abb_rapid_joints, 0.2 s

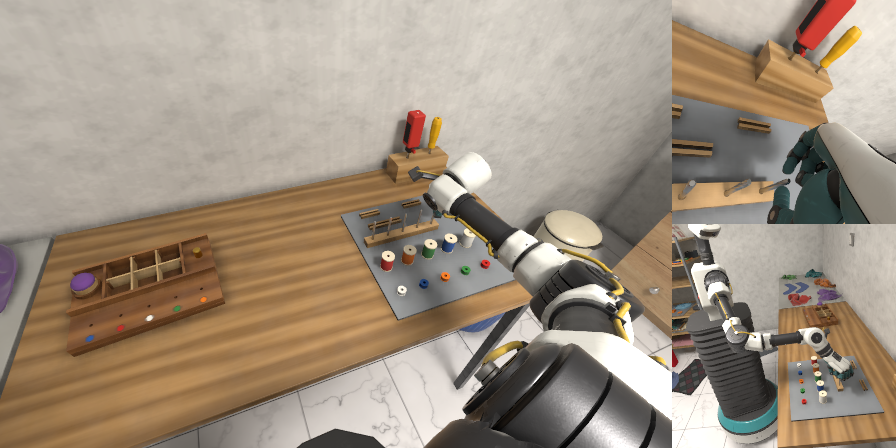R joints 5 60 79 35 -59 45, 425 -669 873, 0 0 -100, 69 -73 -1, 6, tips 17 32 106, 18 62 108, 6 43 74, -10 40 66, -21 39 60. Torso joints 348. Base. Head -37 43. Camera 74 -56 1452, 56 -44 -70, -60 -80 2
MoveAbsJ [4.8,60.1,79.0,35.1,-59.0,44.5], vmax, fine, tool0;
g_MoveTo 5.6;
Set_thumb [17.3,32.1,106.2];
Set_index [18.2,62.2,108.1];
Set_middle [6.3,43.3,73.9];
Set_ring [-9.9,40.2,65.7];
Set_little [-21.3,39.2,59.6];
Set_torso [347.9];
Set_base [0.0,0.0,0.0];
Set_head [-36.9,42.6];

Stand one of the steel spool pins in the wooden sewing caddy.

MoveAbsJ [5.6,58.5,77.5,33.8,-58.3,43.6], vmax, fine, tool0;
g_MoveTo 5.9;
Set_thumb [17.3,32.3,106.8];
Set_index [18.1,62.3,108.2];
Set_middle [6.9,43.3,74.1];
Set_ring [-10.7,40.2,65.1];
Set_little [-20.4,38.9,59.7];
Set_head [-36.7,42.6];
